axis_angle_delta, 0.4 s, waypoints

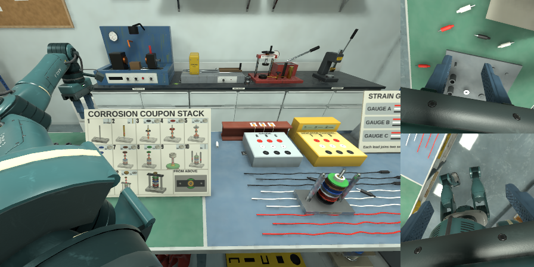R 335 -110 450, 0 0 -100, 0 -100 0, 110. L 200 777 211, -1 0 -100, -71 -70 1, 46. Base. Head 44 34. Camera 93 61 500, 60 57 -56, 69 -72 0

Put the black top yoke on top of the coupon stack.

right position: 0.0 0.0 0.0
left position: -1.0 0.2 -0.2; rotation: -0.11 0.86 -0.50 0.2
base: 0.0 0.0 0.0
